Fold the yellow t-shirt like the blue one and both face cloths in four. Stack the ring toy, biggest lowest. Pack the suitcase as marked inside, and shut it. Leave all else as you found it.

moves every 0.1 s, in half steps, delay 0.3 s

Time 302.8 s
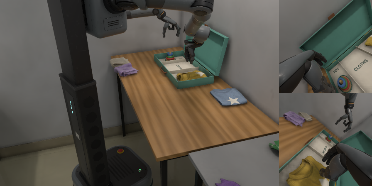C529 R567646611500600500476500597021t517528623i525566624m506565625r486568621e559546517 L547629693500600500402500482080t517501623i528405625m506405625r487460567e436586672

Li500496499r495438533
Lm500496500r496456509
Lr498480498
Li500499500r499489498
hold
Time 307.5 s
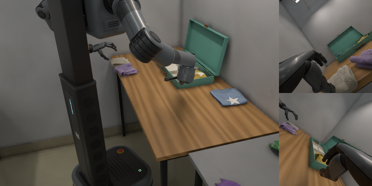C529 R548652561507587550511450586021t517528623i525566624m506565625r486568621e503569460 L441658690569571517431571483073t517498624i528409625m506408625r483409621e358569645

L492528496504500486500t500491500i500505500m500503500r500504500
L492534496503500484500t500499500i500502500r500501500
L494538496503500484500t500492500i500505500m500503500r500502500
L495540497504500486500t500502500i500499500m500501500
L497542499503500490500i500499500
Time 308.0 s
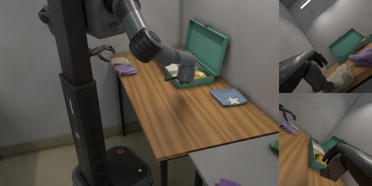C529 R548652561507587550511450586021t517528623i525566624m506565625r486568621e503569460 L439663689575563519439578485056t517489624i527417625m506416625r484415621e361577644

L499544498502500493500
L499542498
L500538500
L500534500
L500528500
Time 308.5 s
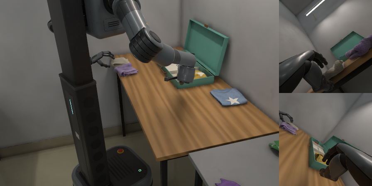C529 R548652561507587550511450586021t517528623i525566624m506565625r486568621e503569460 L438673689582553520449585487055t517489624i527418625m506417625r484417621e373591642

L501516502
hold
L500504500
hold
Lt500497500i500503500m500503500r500503500
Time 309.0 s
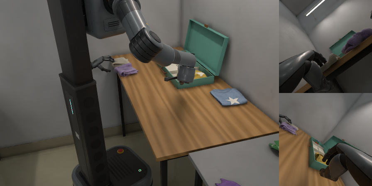C529 R548652561507587550511450586021t517528623i525566624m506565625r486568621e503569460 L438681689583552521449585487057t517489624i527416625m506416625r484416621e382599641

L503500501t500495500i500505500m500505500r500505500
L503498501
L503498501t500496500i500505500m500505500r500505500
L504498501t500496500i500505500m500505500r500505500
L504496501i500505500m500505500r500505500
L503496501t500497500i500505500m500505500r500506500
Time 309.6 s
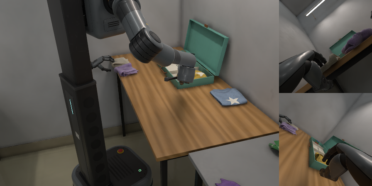C529 R548652561507587550511450586021t517528623i525566624m506565625r486568621e503569460 L438680689583552521449585487051t517485624i527418625m506418625r484419621e382598641

L504496501t500497500i500505500m500506500r500506499
L504496501t500497500i500505500m500506500r501506499
L503496501t500496500i500505500m500506500r501506500
L503496503t500496500i500505500m500506500
L503494503t500496500i500505500m500506500r500505500
